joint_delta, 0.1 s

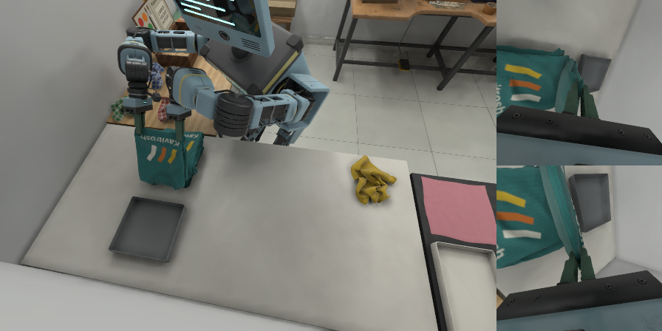R joints 128 39 -81 109 -101 69 -56, 567 -78 1043, 49 39 -78, 60 51 62, 7. L joints 150 8 -100 108 90 -103 45, 467 45 1038, 48 39 -79, 59 52 61, 7. Torso joints 369. Base. Camera 603 651 1741, -30 -42 -86, -77 63 -3

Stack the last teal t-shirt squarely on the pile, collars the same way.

R490538500550491499517497 L492472506508510496536498 B500500500
